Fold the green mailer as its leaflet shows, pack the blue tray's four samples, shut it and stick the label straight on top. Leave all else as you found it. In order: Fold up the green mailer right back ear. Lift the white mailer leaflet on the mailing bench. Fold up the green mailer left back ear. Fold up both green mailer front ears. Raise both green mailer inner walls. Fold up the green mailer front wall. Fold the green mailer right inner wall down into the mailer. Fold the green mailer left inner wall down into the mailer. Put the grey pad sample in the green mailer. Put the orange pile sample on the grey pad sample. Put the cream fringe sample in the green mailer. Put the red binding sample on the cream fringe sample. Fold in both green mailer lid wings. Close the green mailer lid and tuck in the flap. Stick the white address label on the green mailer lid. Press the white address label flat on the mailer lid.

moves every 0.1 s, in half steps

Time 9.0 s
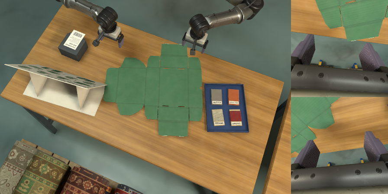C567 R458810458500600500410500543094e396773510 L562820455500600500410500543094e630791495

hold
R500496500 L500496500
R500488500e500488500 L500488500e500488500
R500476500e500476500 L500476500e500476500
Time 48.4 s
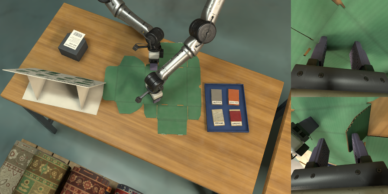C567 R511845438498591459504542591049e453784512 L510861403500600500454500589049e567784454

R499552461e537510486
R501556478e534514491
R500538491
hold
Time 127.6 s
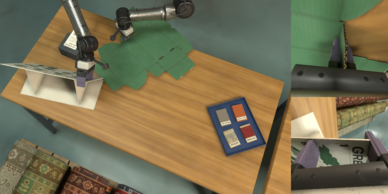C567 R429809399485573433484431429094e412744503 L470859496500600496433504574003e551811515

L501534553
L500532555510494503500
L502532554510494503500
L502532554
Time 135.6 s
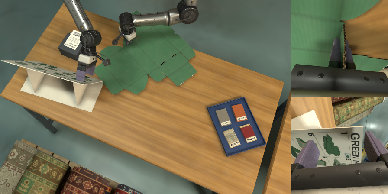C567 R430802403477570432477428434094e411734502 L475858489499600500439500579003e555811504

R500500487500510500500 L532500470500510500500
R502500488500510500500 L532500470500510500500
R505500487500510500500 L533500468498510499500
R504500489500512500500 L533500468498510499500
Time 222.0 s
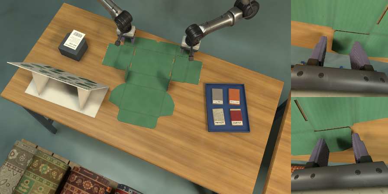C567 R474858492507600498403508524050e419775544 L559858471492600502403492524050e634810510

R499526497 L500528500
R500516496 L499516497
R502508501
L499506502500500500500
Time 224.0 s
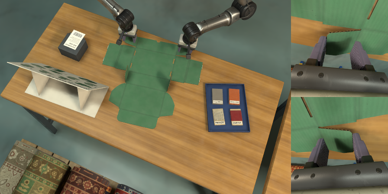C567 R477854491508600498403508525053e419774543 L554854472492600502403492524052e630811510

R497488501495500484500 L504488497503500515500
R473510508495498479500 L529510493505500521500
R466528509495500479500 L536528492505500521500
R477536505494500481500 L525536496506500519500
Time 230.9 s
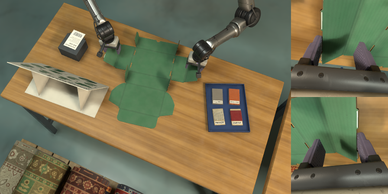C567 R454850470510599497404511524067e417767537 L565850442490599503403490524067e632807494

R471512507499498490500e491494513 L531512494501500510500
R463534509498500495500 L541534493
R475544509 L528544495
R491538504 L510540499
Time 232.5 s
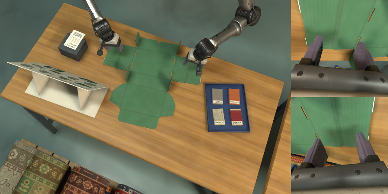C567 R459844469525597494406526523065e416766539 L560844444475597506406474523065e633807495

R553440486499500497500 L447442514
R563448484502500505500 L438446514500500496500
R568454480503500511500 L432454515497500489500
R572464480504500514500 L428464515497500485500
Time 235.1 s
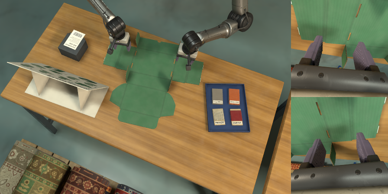C567 R466838467509600498403509524065e418764530 L553838445491600502403491524065e624808489

R412542523e479494539 L592538473498502499500
R424550518 L583544477499502497500
R442556514499500502500 L569552483
R470566509 L537566491
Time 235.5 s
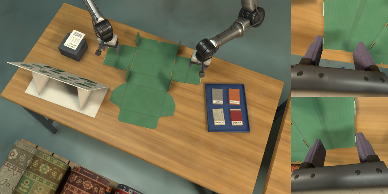C567 R451849470508600498403509524065e416764537 L570848441492600502403492525065e637804492

R495570502 L510574499
R505558498 L495562502
R504538497 L496542500
R503522499 L498522499
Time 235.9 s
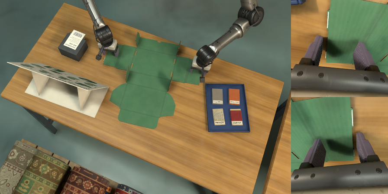C567 R450860471508600498403508524065e420770535 L571860440492600502403492525065e635806494

R503512499 L497512501
R500504500
hold
hold
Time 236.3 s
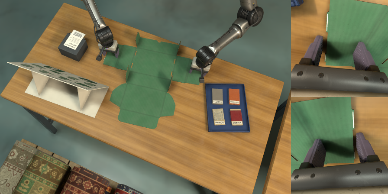C567 R450861471507600498403508524065e421771535 L571861440493600502403493525065e635806494

R507504499 L490502506
R513502498 L484502509500498500500
R518502496 L480502512
R518502496 L484500509
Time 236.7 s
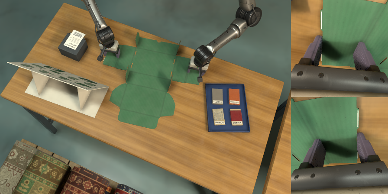C567 R452861470507600498403507524067e421771534 L569862441494600501403494524067e633807494

R514500499 L488500505501500503500
L491498504
R513496498 L491496504
R514492496 L491490504
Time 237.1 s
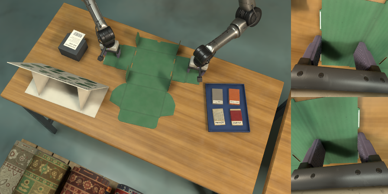C567 R452861470506600498403507524068e421772534 L569861442494600501403494524068e633807494

R514482496 L489482503
R515474497499498497507e491486495 L486476504
R518468496e491482495 L484470505502500505507
R521468495498500495500 L481468506
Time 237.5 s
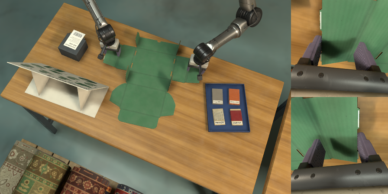C567 R453857470506600499403506524068e419769534 L568857442494600502403494524068e634807494

R519478494 L484478505
L486492504
hold
hold
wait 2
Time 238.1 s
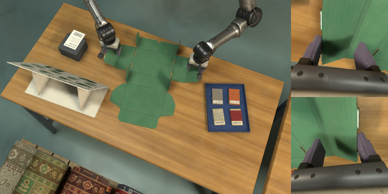C567 R454854470506600498403507524068e419768534 L567854442494600502403493524068e633806493

R521486495498498492500 L481486506502500508500
R523474495498498487500 L478476506502500513500
R500486500498500487500 L502486501502500513500
R471510507497500489500 L532512492503500511500
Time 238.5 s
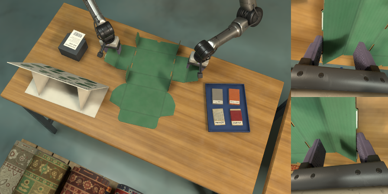C567 R454851470511599498404511524066e417766536 L566851442489599503404489524066e634806493

R462534511 L541534493502500505500
R473544508 L528544495
R489538503 L510538499
R500526500 L501526498
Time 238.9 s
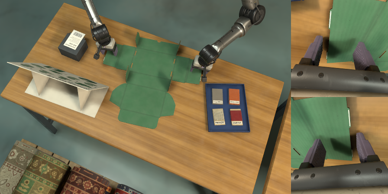C567 R449859471514599497404514524065e418769538 L572859441487599503404486524065e637805495

R501512498 L498512499
hold
hold
L500500500
R502500501 L500502500
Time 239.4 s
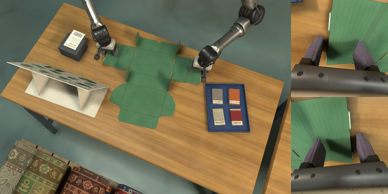C567 R449860471514599497404514524065e419770537 L572860441487599503404486524065e637805495

R507504499 L495504502
R513506498 L489506503
R518504496 L484502505
R521498495 L479498505
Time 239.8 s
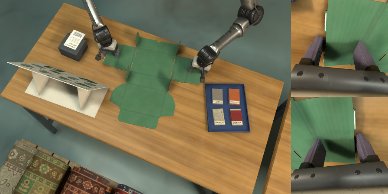C567 R451861471514599497404514524065e420771537 L570861441487599503404487524065e635806496

R519488494499500497500 L479488505501500503500
R516476495498500495500e493488496 L484478505501500507500
R522466494499498490500 L481466506503500511500
R526462494498498487500 L476462507503500511500
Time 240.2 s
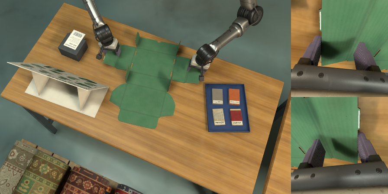C567 R453856470515599496404515524068e418769536 L568856442485599504404484524068e635806495

R532456492496498486500 L470456509504500514500
R537452491495500484506 L466452511504500518507
R542448491497500485500 L462448511503500515500
R544444490497500489500 L459446512503500511500
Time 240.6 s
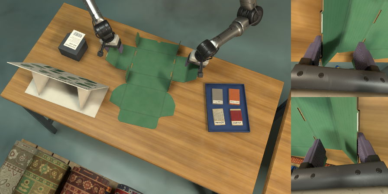C567 R459847469524597494406524523066e416766538 L562846443476597505406476523066e635806495

R548444487 L450446512503500504500
R553446486500498500510e502482471 L445448513501500498500
R561454483502498508500 L439454515498500492500
R567460482502500513500 L434460516497500489500
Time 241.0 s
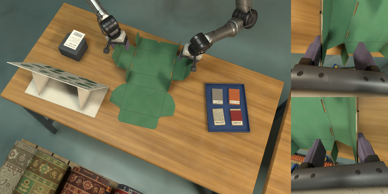C567 R469836466523597495406523523065e417763533 L552836446478597506405477523066e627808491

R573470483502500513500 L429470518498500487500
R570478484504500514491 L430478519496500486500
R563484484504500514500 L436484517496500486500
R555490487503500511500 L447490514497500489500
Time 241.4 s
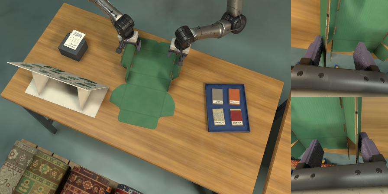C567 R483831463513599497404513524075e423763522 L538831449487599503404487524065e612810486

R534496491 L468496508
hold
L500500500
hold
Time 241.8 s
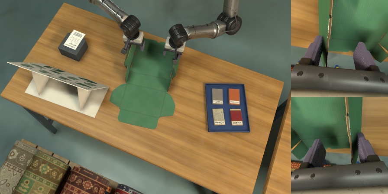C567 R487830462510599498403510524065e426764518 L534830450490599502403490524065e608810485

hold
hold
R487502507500494500500 L514502499500506500500
R471504511499486502500 L531504497498512499500
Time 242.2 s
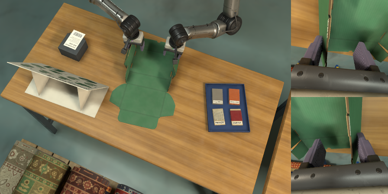C567 R486830462510599498403510522065e426764519 L535830450490599502404489525065e608810485

R446506520499478502500e469480528 L558508493498522499500
R428510527498472504500e461474538 L578510490496530498500
R417512530498468504500 L589512487497534496500
R420514529498466504500 L586512488497534496500
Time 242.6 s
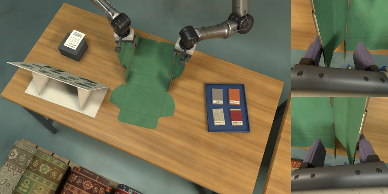C567 R473832467508600498400508504065e418759526 L549832448492600502410492543065e624806483

R436498524499466506500 L566498493496534495500
R461482522498466508477 L538482498497534494529
R493476526497466510500 L495478497497536494500
R518484535495464509500 L460484494497538496500
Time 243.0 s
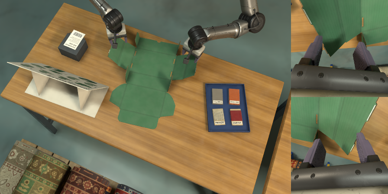C567 R464830472504600498402503479065e413755532 L558830447496600501424496564069e632801479

R534494546493464508500 L438494493499538497500
R538502551491464509500 L430502491499538497500
R541508554491464509500e499504506 L428506490499536497500
R541508554491466509500 L428506490498536499500
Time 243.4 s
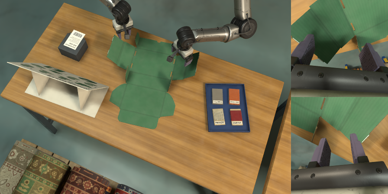C567 R472830483499600492411495454042e413755534 L544830445498600501444498583094e620801471

R541506554492466507500 L428506490498538499500
R541508554492464507500 L428506490498538499500
R539510553491464509500 L429506488500538500500
R538514551491464509500 L429506488500538500500
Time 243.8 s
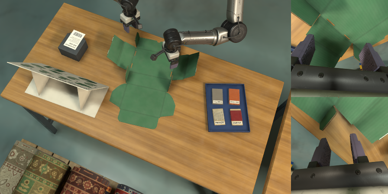C567 R480831494496599485426487434042e413758535 L529831443499600501468499595094e607800465

R535520544492466510500 L428514490498538499500
R533530541492466510500 L426526494498536499500
R528538536492464510500e517524489 L428546499500536500500
R525546534494464511500 L428562502500536500500
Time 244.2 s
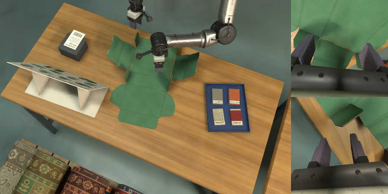C567 R487837502494597478446478419042e416764535 L514837442500600500495500600094e593797461

R522550526494464511500 L427574504500536500500
R521556525494466511500 L427580504499536502500
R520556522494468511500 L441586504499530502500
R516554520495472509500 L460586503499520502500
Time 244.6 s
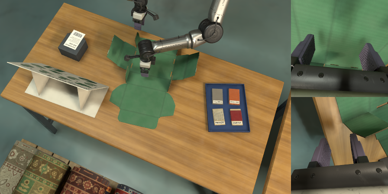C567 R491848508492596472470471409042e421771533 L499853442500600500520500598094e578796463

R510544510497484505500 L481564501499510502500
R504536502499494502500 L495538502
R501520498 L500520500
L502514501
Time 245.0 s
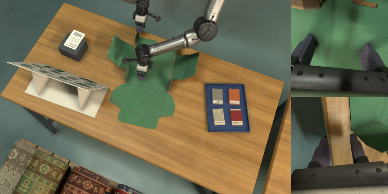C567 R493856509493595470478469408042e424774533 L497861443500600500524500597094e573796466

hold
hold
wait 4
R497498496e499492490
R496496491
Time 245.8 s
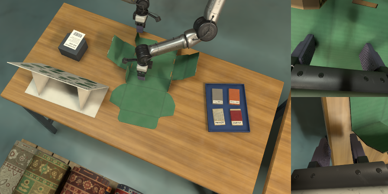C567 R493856509493595470477469408042e424774532 L497861443500600500524500597094e573796466

R493492483
R492486477
R492476473
R493468471
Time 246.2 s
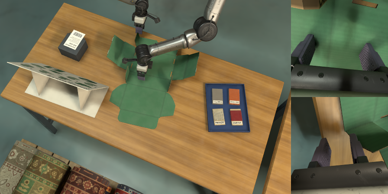C567 R491853505493595470477469408041e423771530 L497861443500600500524500597094e573796466

R490464460
R486466451
R484472441
R485480439 L504516502500500500500
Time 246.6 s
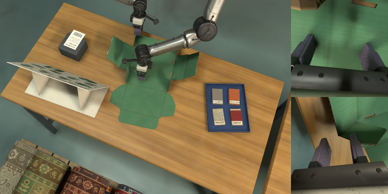C567 R489846496493595470477469408041e421765527 L497861442500600500524500597093e573796466

R484492437e504476472
R486502438e507480470
R493504442
R505502448
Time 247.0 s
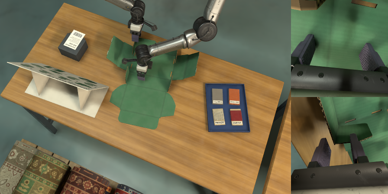C567 R487844484492595469477469408042e423761521 L497861442500600500524500597094e573796466

R521500457
R536500463
R550504475505500498500
R563506480512500495472
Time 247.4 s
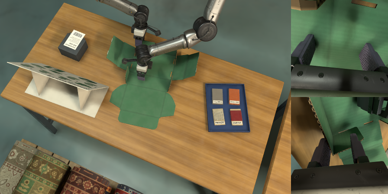C567 R493844477493596472477471407043e428762514 L497861442500600500524500597094e573796466

R573512487522500494500
R578518490530500491470e563512448
R579518493530500491500e564512450
R567510494527500492500
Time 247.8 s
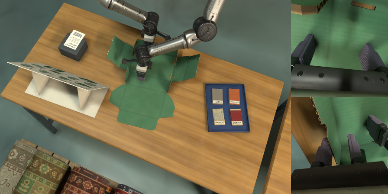C567 R507847475497599490476490403030e440765505 L496861442500600500525500597094e572796466

R553506495519500494500
R540502494512500495479
R521502500
R509500505
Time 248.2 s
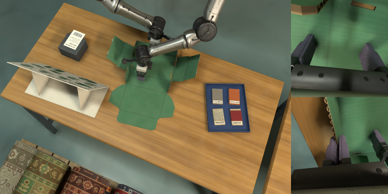C567 R515848474499600500475500403004e446766501 L496861442500600500525500597094e573796466

L505514507
hold
hold
L507500504
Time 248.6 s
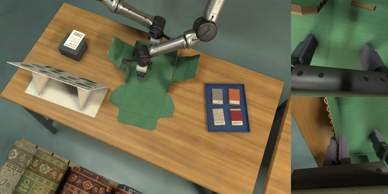C567 R515848474499600499475499403004e446766501 L496861442500600500525500597094e573796466

L513486498503498499500
L536472472514498496500
L559464439523498495500
R499502497 L572464423529500493500
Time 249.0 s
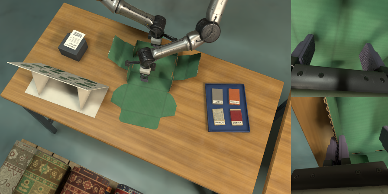C567 R516847475500600499476499403003e446766501 L503857436502600509524491597094e577794461

L578468429529500493500
L587478445521500495500
L599488461
L606494473504500497500
